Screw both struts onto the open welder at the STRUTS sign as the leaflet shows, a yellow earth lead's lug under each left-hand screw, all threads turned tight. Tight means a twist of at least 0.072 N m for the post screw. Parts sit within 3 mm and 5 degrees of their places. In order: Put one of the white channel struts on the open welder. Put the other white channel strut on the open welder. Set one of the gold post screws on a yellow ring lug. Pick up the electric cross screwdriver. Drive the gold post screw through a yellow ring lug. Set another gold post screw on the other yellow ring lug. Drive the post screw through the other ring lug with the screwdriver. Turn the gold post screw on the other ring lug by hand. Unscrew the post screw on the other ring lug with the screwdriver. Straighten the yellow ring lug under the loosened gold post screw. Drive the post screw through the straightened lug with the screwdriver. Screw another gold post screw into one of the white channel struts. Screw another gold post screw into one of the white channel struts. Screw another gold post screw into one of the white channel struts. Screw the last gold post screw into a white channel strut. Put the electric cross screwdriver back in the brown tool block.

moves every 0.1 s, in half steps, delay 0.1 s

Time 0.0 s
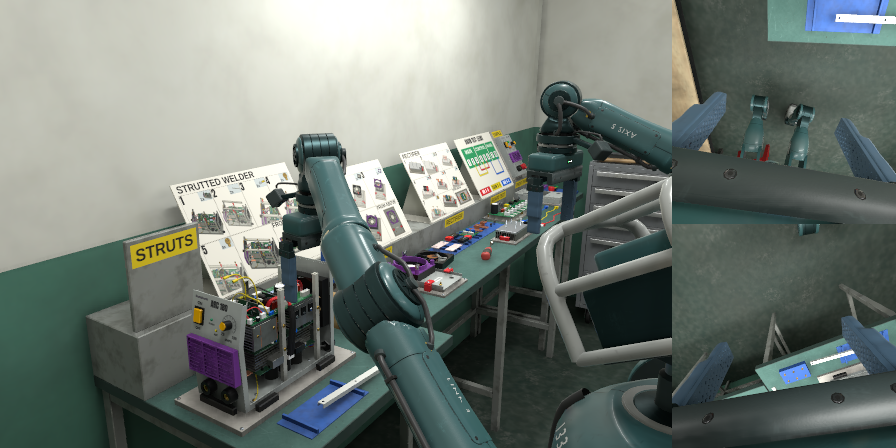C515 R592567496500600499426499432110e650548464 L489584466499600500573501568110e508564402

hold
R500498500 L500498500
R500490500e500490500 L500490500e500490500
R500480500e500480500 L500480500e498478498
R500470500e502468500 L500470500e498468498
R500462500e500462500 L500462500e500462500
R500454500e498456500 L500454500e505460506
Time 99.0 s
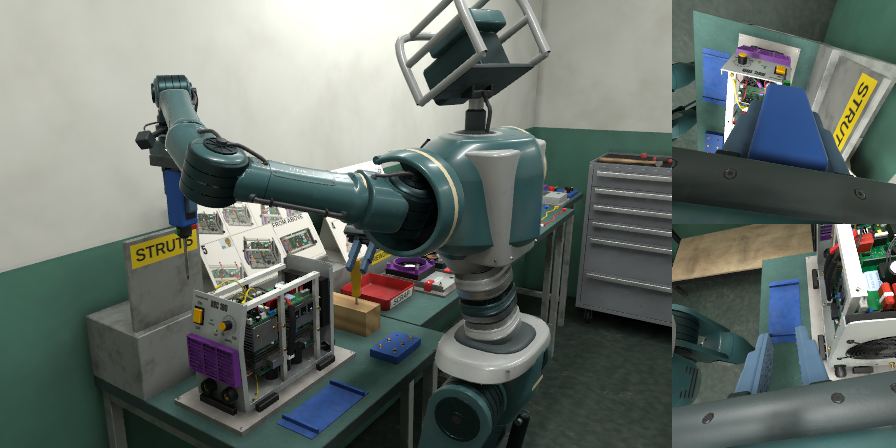C515 R509609556465564432412501547024e581572645 L423562517500600499419500559043e453533454

R579560550500514500500
R575562551502514500500
R571568547502514500500
R569572545500514500500
R565580544500514500500
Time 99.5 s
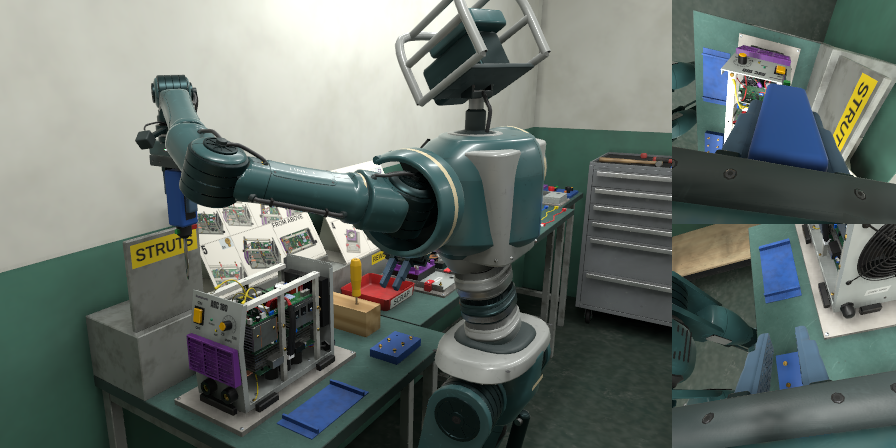C515 R529625569455564437419500558024e613571644 L423562517500600499419500559043e453533454

R556586541500512500500
R543586530500510500500
R532584523502508500500
R519574512e490520499
R509560505e482522502
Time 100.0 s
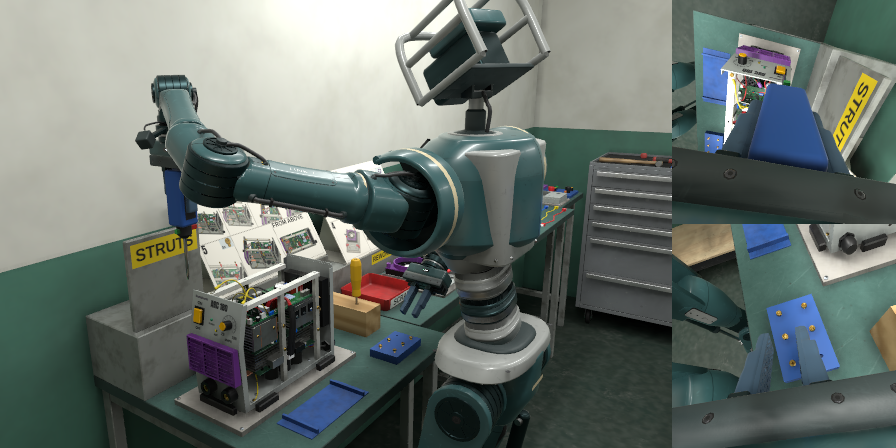C515 R540646577449564442425500566024e625570639 L423562517500600499419500559043e453533454

R500544504500500500500
R500532502
R500516500
hold
hold
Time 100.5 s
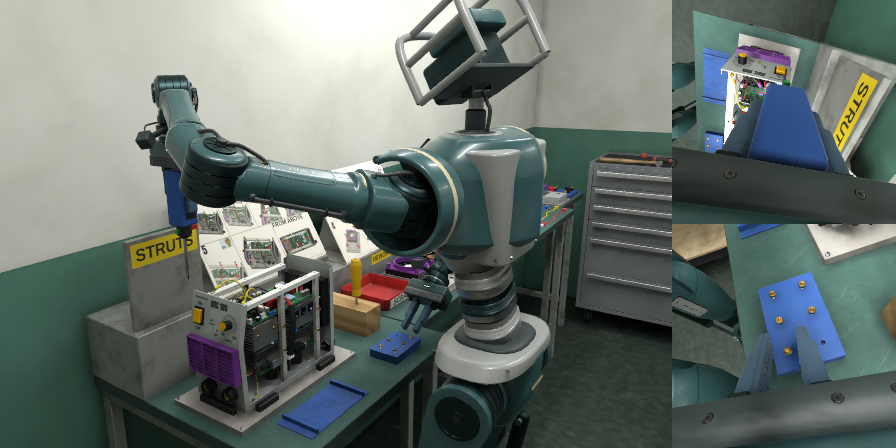C515 R540655578449564442425500566024e621575639 L423562517500600499419500559043e453533454

hold
R502508500
R502518500
R502520500
R500516500 L500498500
R500510500
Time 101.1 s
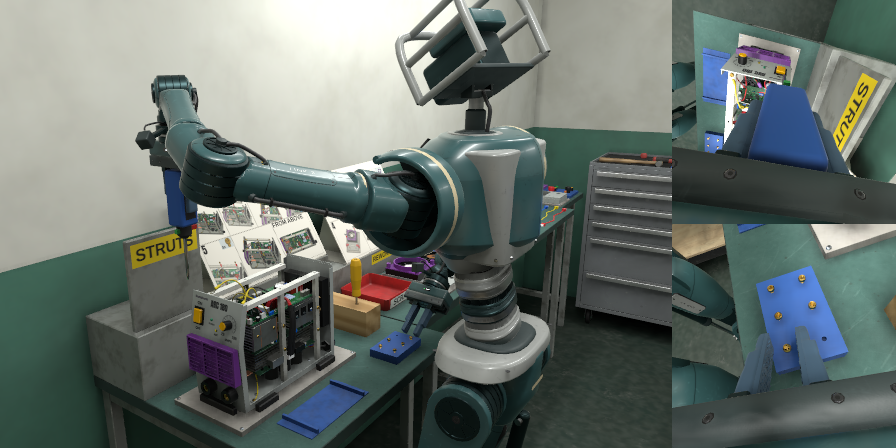C515 R541658578449564442425500566024e621577639 L423562517500600499419500559043e453533454

R500506500
hold
hold
R500500500500500500476
hold
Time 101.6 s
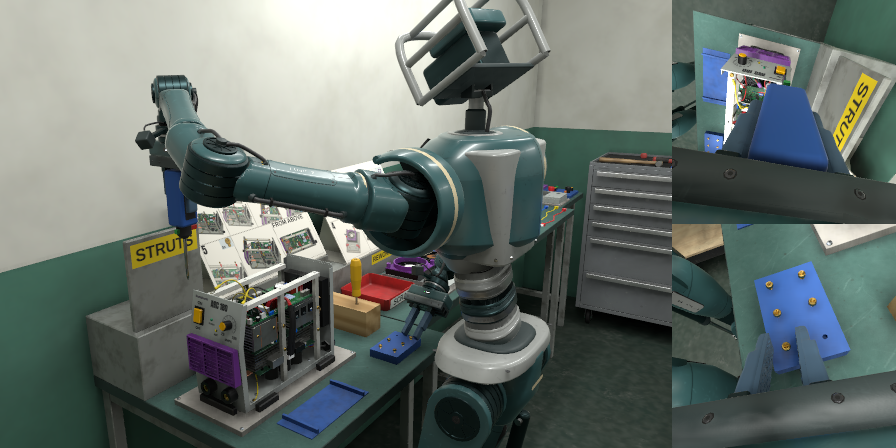C515 R541659577449564442425500566024e620578639 L422562517500600499419500559043e453533454

hold
hold
R500498500
R500490500
R502482500
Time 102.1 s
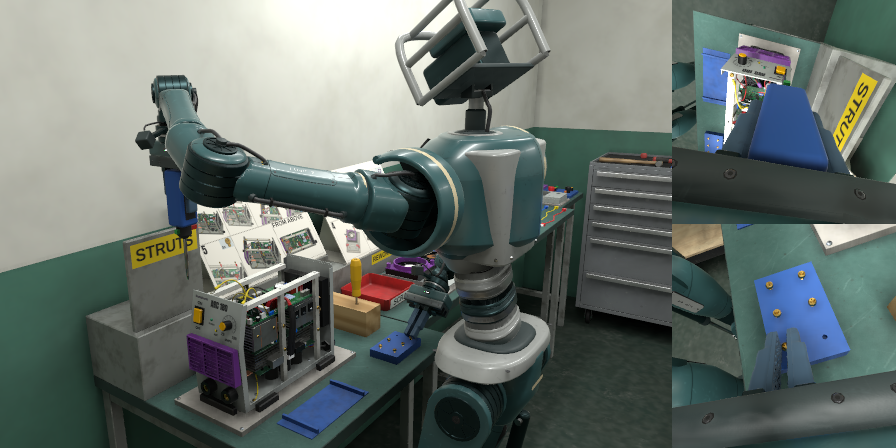C515 R541659577449564442425500566008e620578639 L422562517500600499419500559043e453533454

R500472500
R498460498
R494444497
R487428493498498500500
R474416484
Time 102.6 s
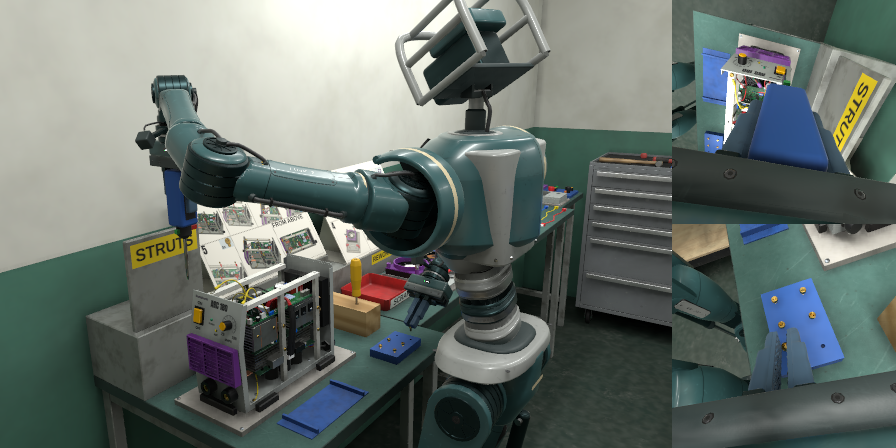C515 R540650577449564442425500566008e623572640 L422562517500600499419500559043e453533454

R461408476498496502500
R449410469496496502500
R438416466494496503500e450502519
R432424460496496502500e430512521
R427428457496496502500
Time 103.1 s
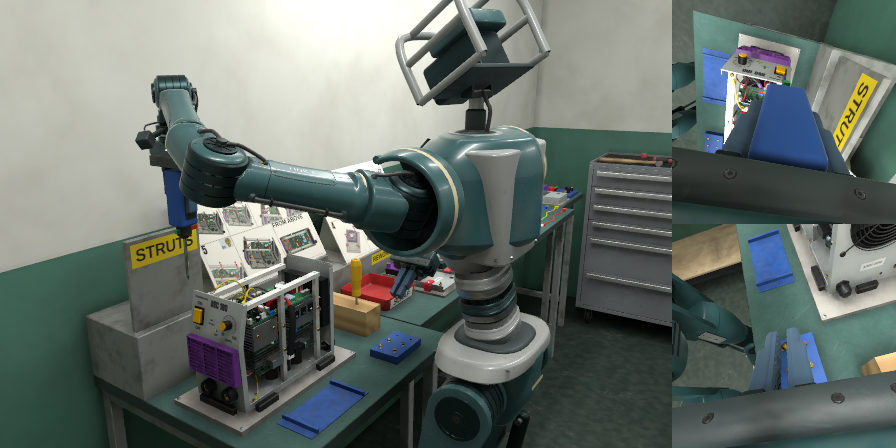C515 R530628571450562439423501564008e618569642 L423562517500600499419500559043e453533454

R425434455496496502500
R421438454496496502500
R419444454496496502500
R419446452
R417450452498498500500e384500489
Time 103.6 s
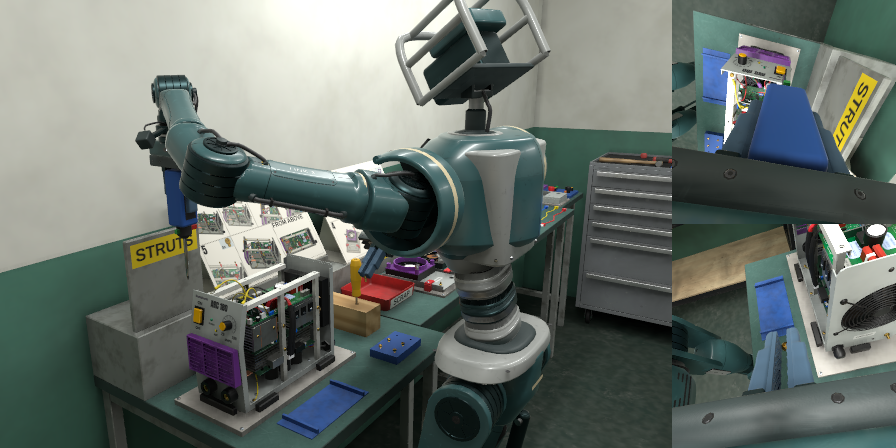C515 R510611559453560436420501560008e593574645 L423562517500600499419500559043e453533454

R417452450e384492481
R417456450500498500500e389490473
R415458448e392488464
R413460448502498502500
R413464448
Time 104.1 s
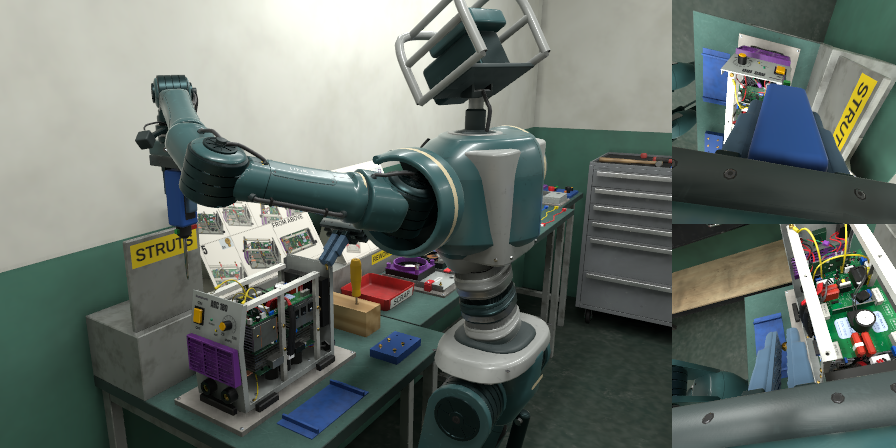C515 R488599546454560435419502559008e563573639 L422562517500600499419500559043e453533454

R413466448504500500500
R412470446
R412472444504500500500
R410478447504500500500
R408484447504500500500
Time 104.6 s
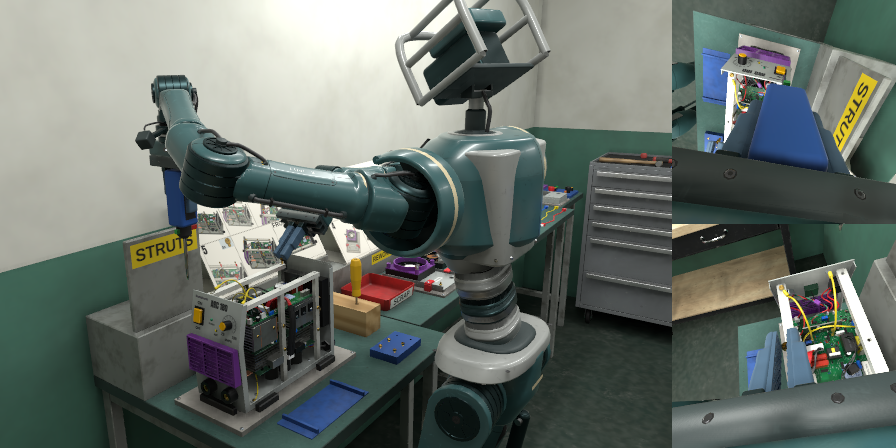C515 R465591531455563436418500558008e538568624 L422562517500600499419500559043e453533454

R410492447504500500500
R417506450
R427518455502502500500
R447534469
R466542481
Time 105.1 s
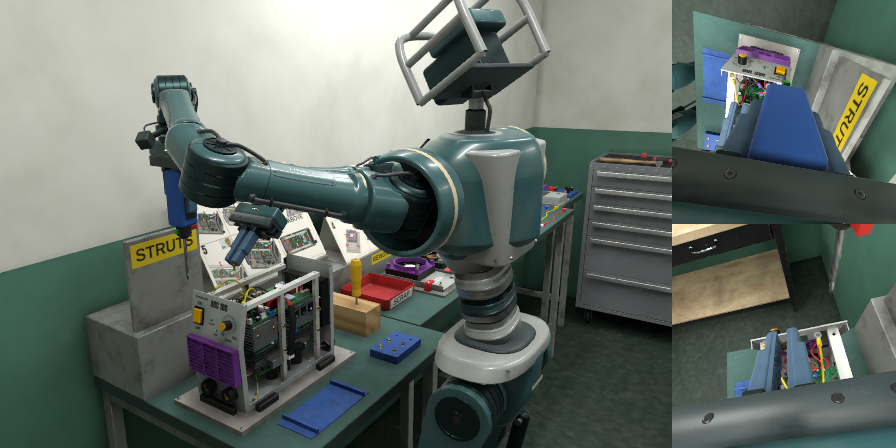C515 R443590517456565438418500557008e523565602 L422562517500600499419500559043e453533454

R483542494
R496532500
R500518502
R500506502
hold
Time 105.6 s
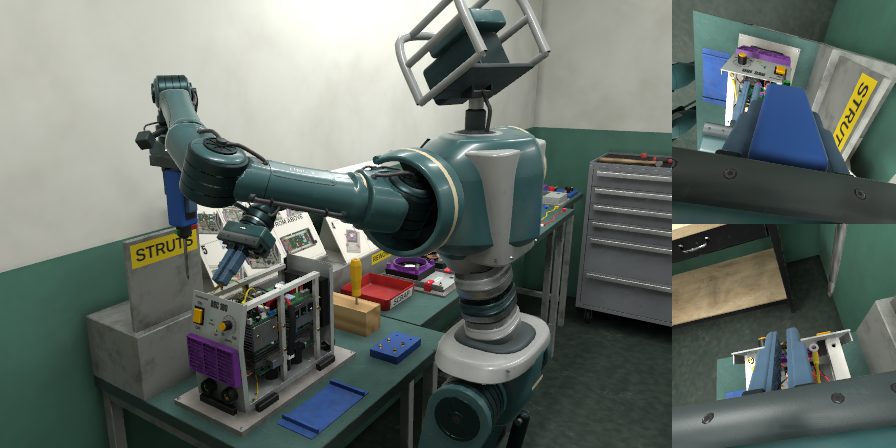C515 R439599514456565438418499558008e522569597 L422562517500600499419500559043e453533454

hold
R493500507
R485502512
R479502516
R476504518
R481504514
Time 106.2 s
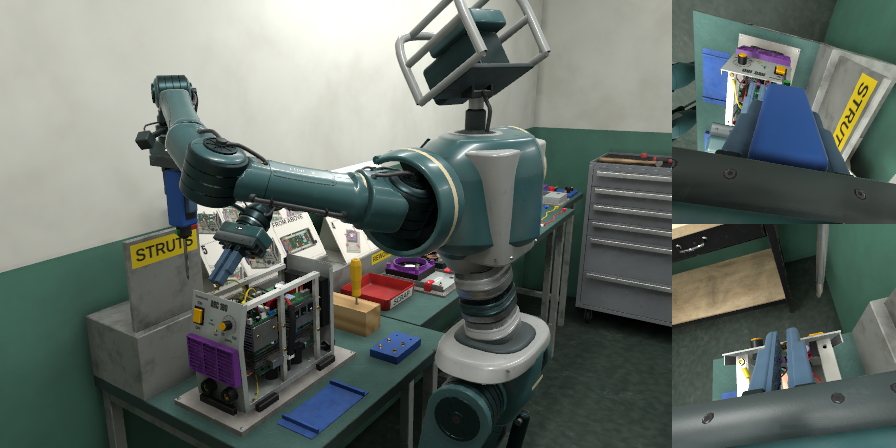C515 R436599517456565438418499558008e521569596 L422562517500600499419500559043e453533454

R489504507
R496506502
R498506502
R500508500
R500510500
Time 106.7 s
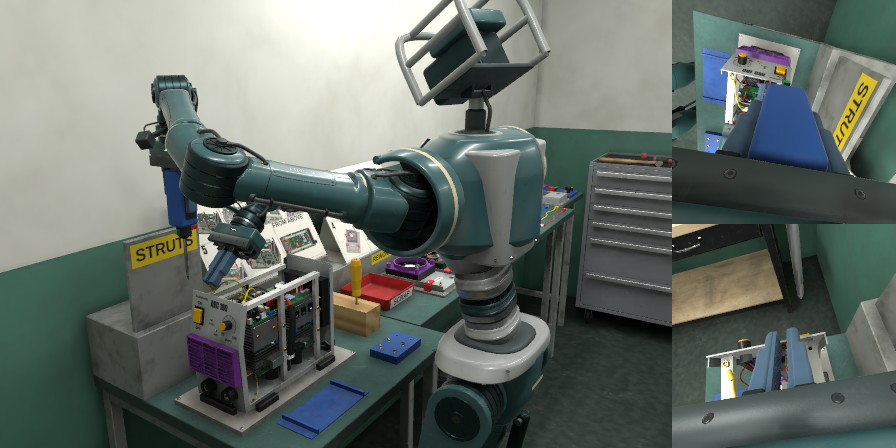C515 R433600519456565438418499558008e521569594 L422562517500600499419500559043e453533454

R502510500
R500508500
R500504500
hold
hold
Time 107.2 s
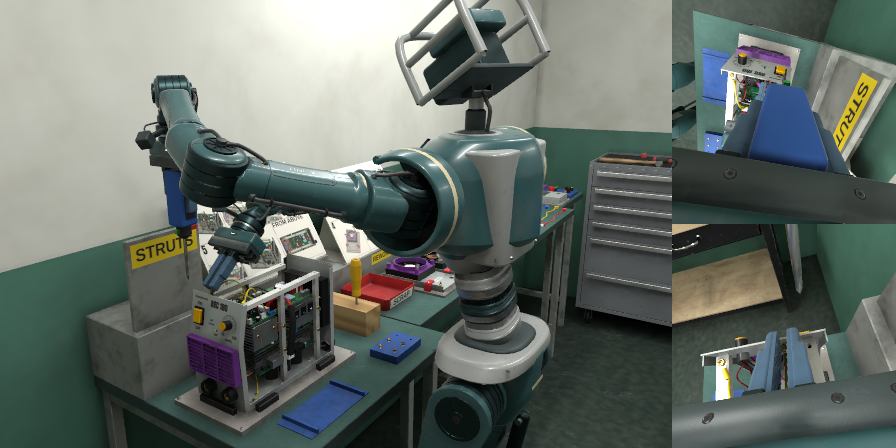C515 R433602519456565438418499558008e521571594 L422562517500600499419500559043e453533454

R498500502
R494502505
R491502507
R489504507
R489504507500498500500
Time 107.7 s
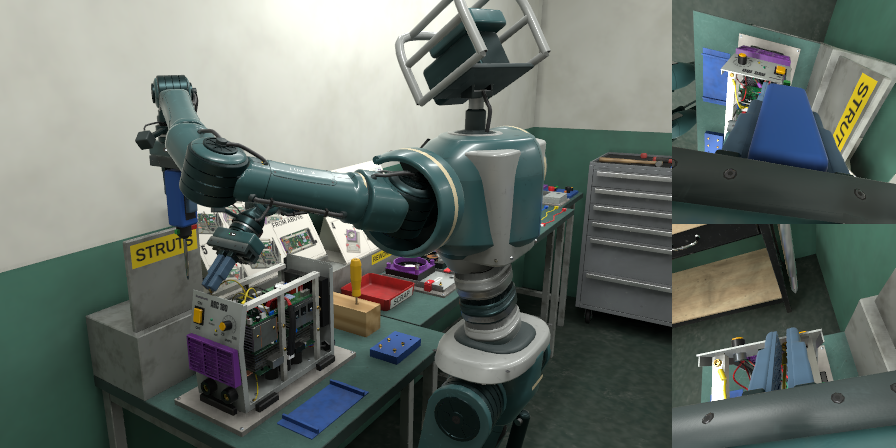C515 R432603519456565438418499558008e521571593 L422562517500600499419500559043e453533454

R491504507500496500500
R491504507500494500500
R490504505
R492502503500498502500
R496500502
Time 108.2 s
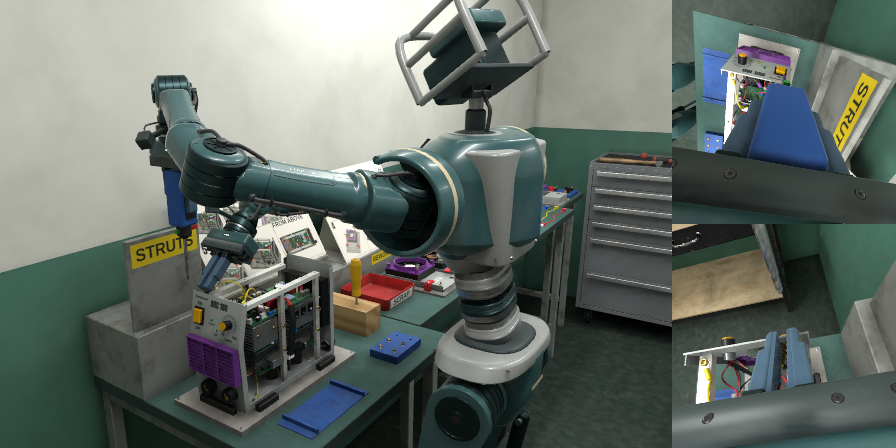C515 R429604521458565437417499555008e520571590 L422562517500600499419500559043e453533454

R496500504500500500500
hold
hold
hold
hold
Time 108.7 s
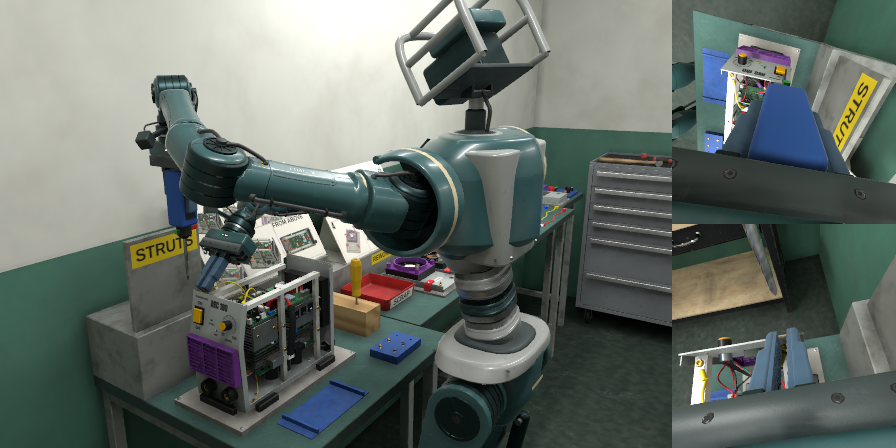C515 R428604522458565437416499555008e520571589 L422562517500600499419500559043e453533454

hold
hold
hold
R500502500500496500500
R500502500500494500500
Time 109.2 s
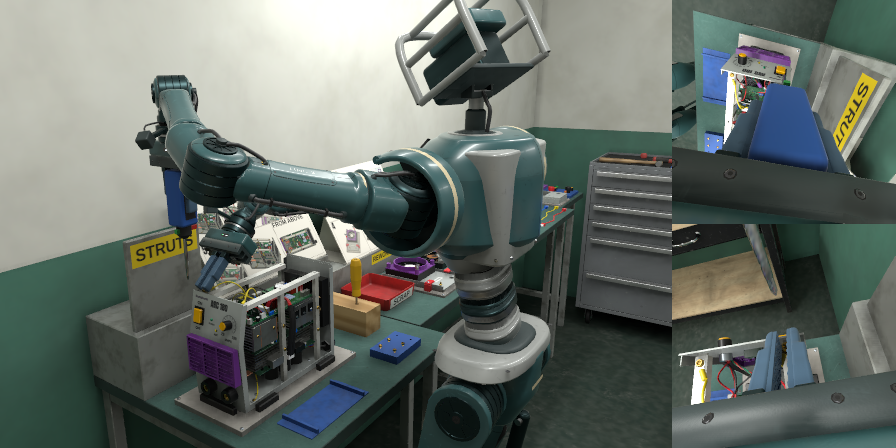C515 R428604522458565437416499555008e520571589 L423562517500600499419500559043e453533454

R500504500500494500500
R500502498500496500500
R500504500500496500500
R500502500500494500500
R500502500
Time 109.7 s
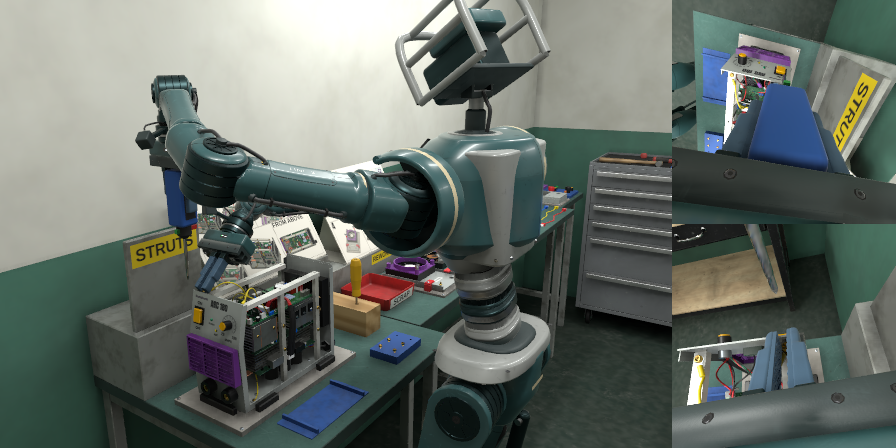C515 R428604522461565435414499551008e519571587 L423562517500600499419500559043e453533454

hold
hold
hold
R500502500
hold
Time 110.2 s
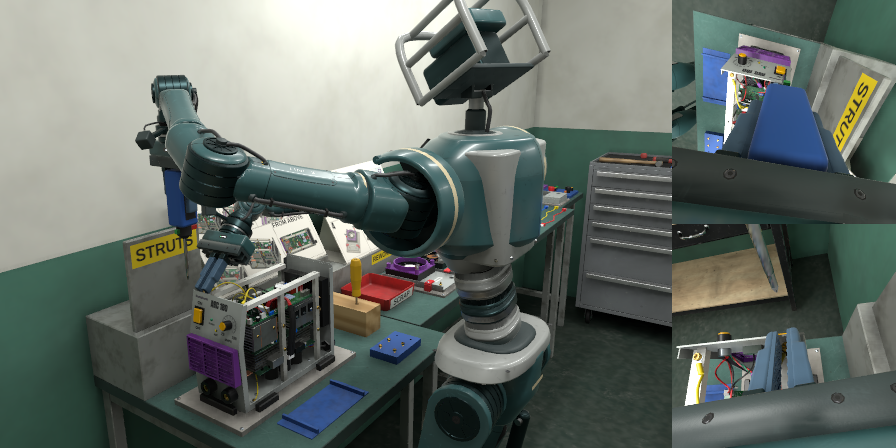C515 R428605522462565434413499549008e519571586 L423562517500600499419500559043e453533454

R500502500
hold
R500500500
R500500500500502500500
R500500500500512500500
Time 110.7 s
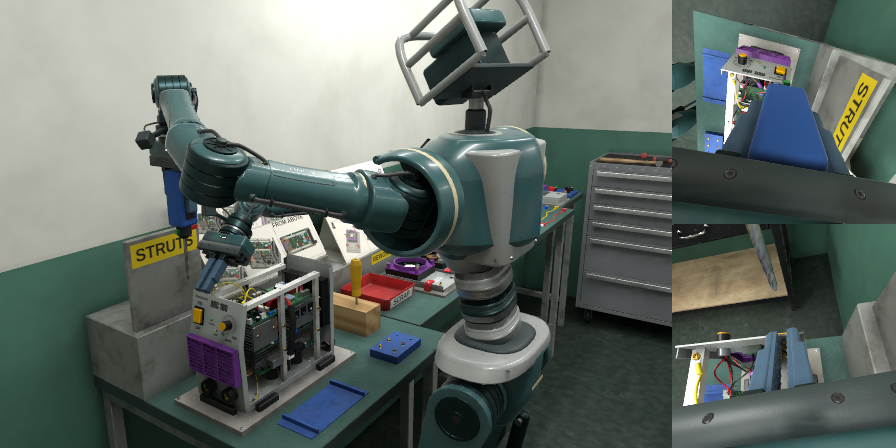C515 R428605522462565434413499549008e519571586 L423562517500600499419500559043e453533454

R500500502500522500500
R498500502500528500500
R500500502500526500500
R500500500500516500500
hold
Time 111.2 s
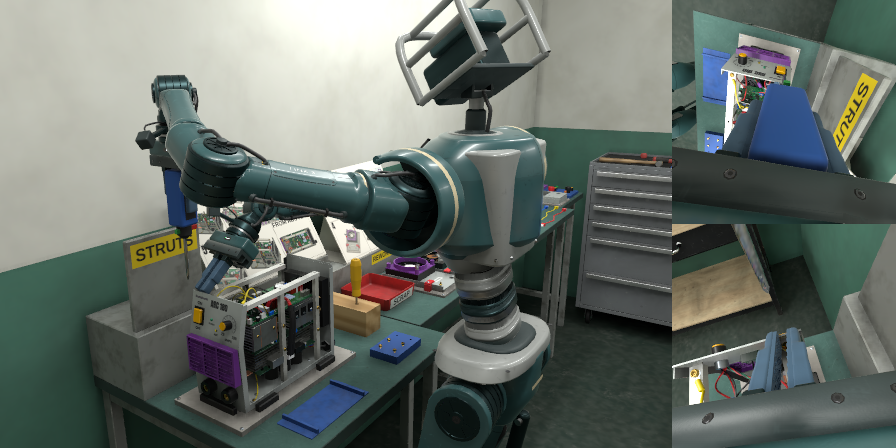C515 R428605522449565443425499566008e521571592 L423562517500600499419500559043e453533454

R500496500
R500494500
R500492500
hold
hold
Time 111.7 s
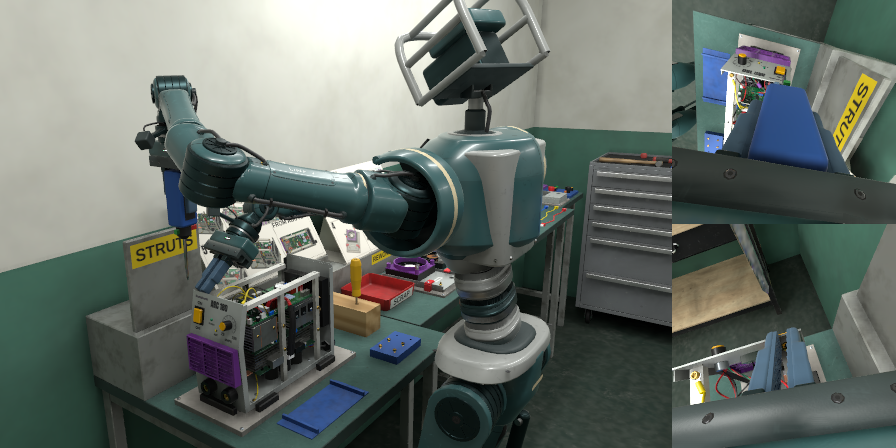C515 R428605522450565444425499566008e520570592 L422562517500600499419501559043e453533454

hold
hold
hold
hold
hold
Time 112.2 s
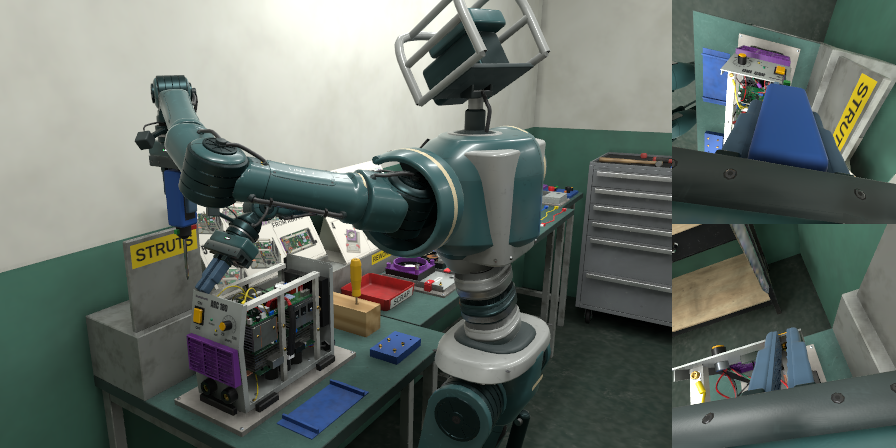C515 R428605522450566444425499566008e520570592 L422562517500600499419500559043e453533454

hold
hold
hold
hold
hold
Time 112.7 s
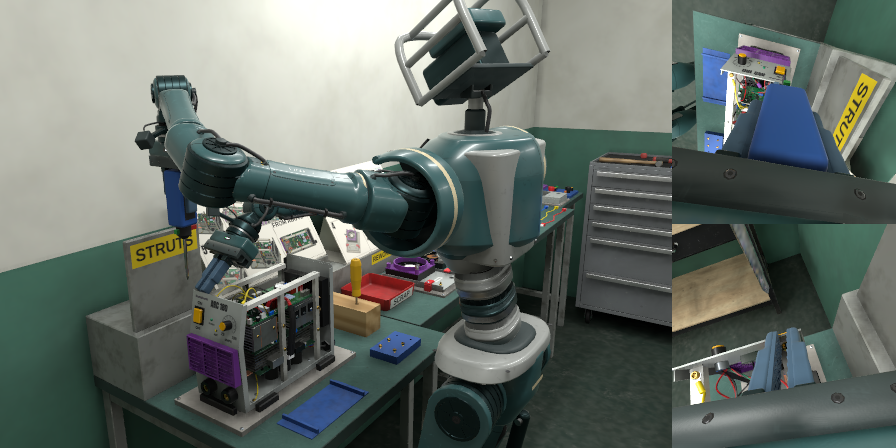C515 R428605522450566444425499566008e520570592 L422562517500600499419500559043e453533454

hold
hold
hold
hold
hold
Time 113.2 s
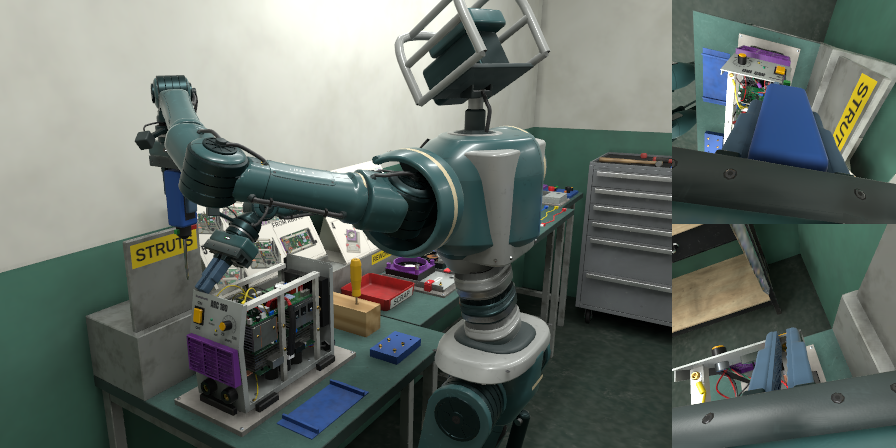C515 R428605522450566444425499566007e520570592 L422562517500600499419500559043e453533454

hold
hold
hold
hold
hold
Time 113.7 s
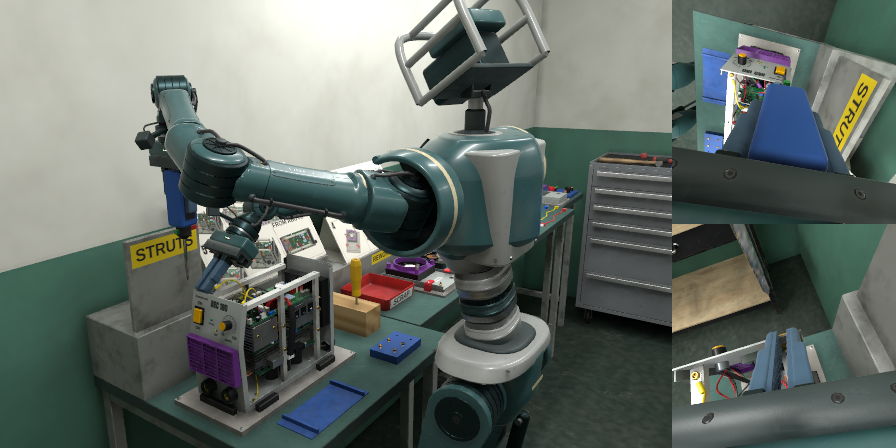C515 R428605522450566444425499566007e520570592 L422562517500600499419501559043e453533454

hold
R502508502500498500500
R502508500500494500500
R502506500500484498500
R502504500502476498500
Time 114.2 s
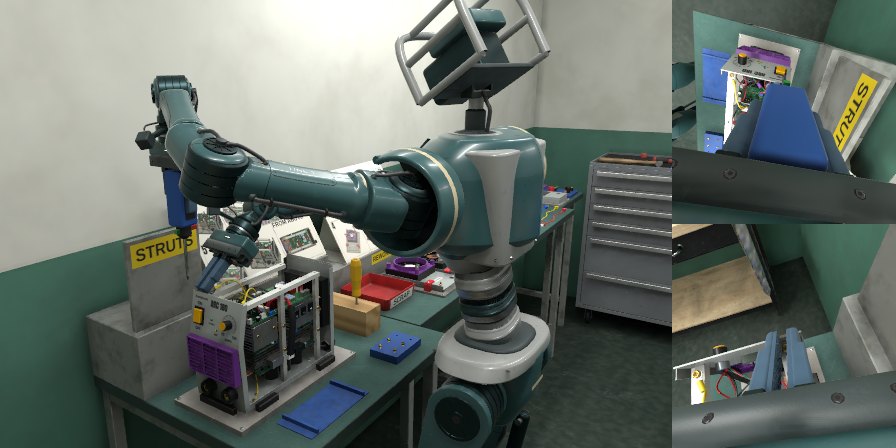C515 R428605522451564441423499564007e521571592 L422562517500600499419500559043e453533454

R502502500500474500500
R502500500500478500500
R502498500500486500500
hold
R500498500500498502500
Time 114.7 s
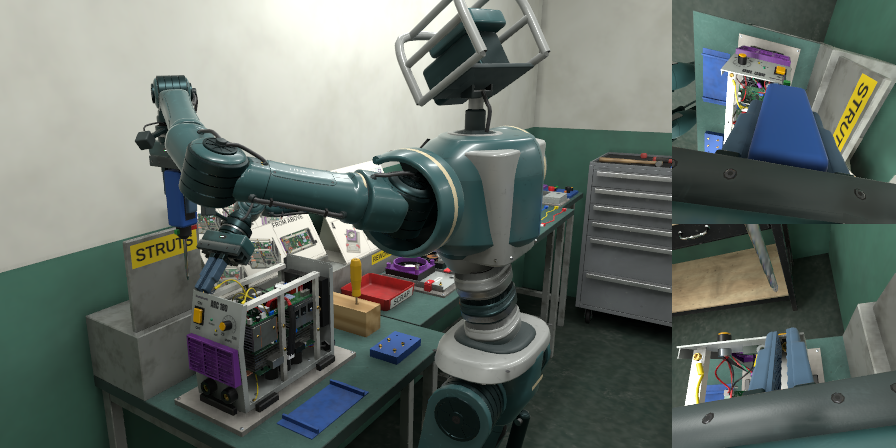C515 R428605522463565434413499549007e519571586 L422562517500600499419500559043e453533454

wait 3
R500496500
R500496500500500500500
R500494500
hold
hold
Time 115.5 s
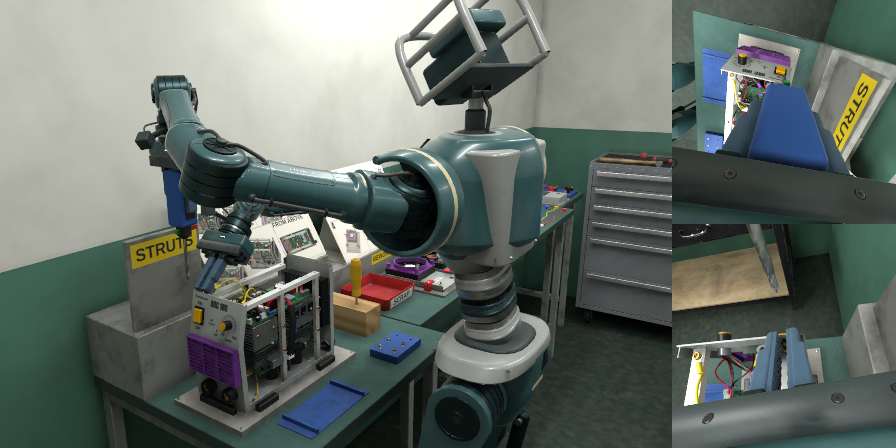C515 R428604522463565434412499548007e519570586 L422562517500600499419500559043e453533454

hold
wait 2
R502502500
hold
R502502500
R500502502
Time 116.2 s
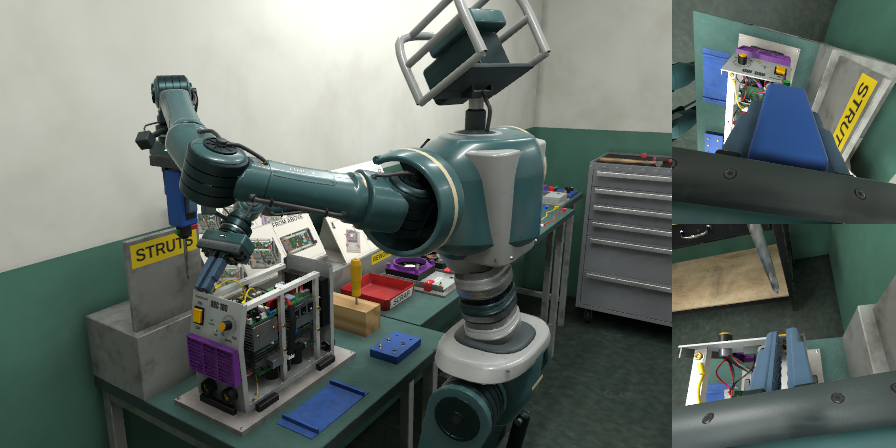C515 R428604522463565434412499548007e519570586 L422562517500600499419500559043e453533454

R500504500
hold
R502500500
hold
hold
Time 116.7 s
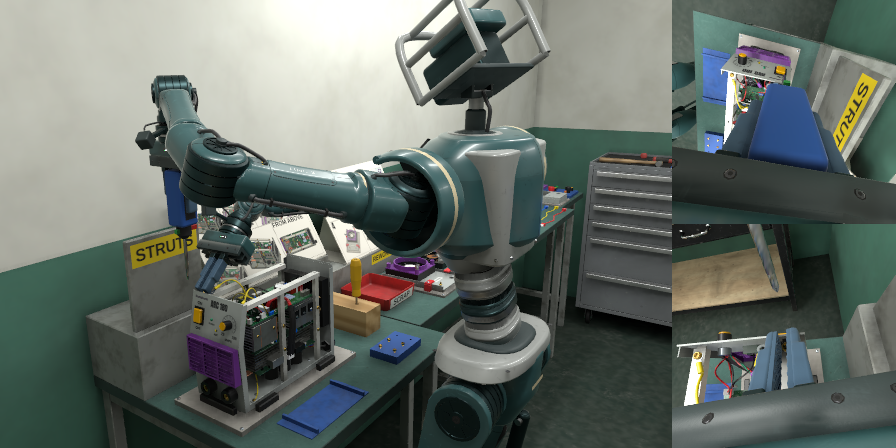C515 R428605522462565434412499548007e519571586 L422562517500600499419500559043e453533454

R500500500500500500510
R500500500500500500505
hold
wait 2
R502492500
R502486502
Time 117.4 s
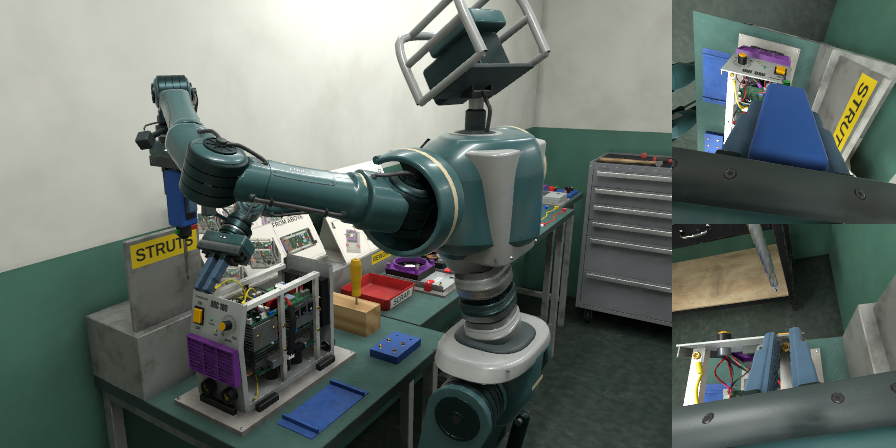C515 R428605522462565434412499548012e519571586 L422562517500600499419500559043e453533454

R502480504
R502478502
R504480502500504500500
R508486501500508500503
R514492501500514500500 L505500506
